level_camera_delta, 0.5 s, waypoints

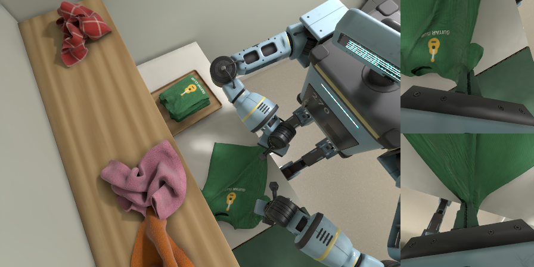R 297 954 269, 1 100 0, -86 1 51, 3. L 250 926 16, 0 100 2, 94 1 -33, 4. Base. Camera 1044, 0 94 35, 100 0 0

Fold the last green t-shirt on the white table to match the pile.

R466437526501480498498 L504413523503481494498 B500500500
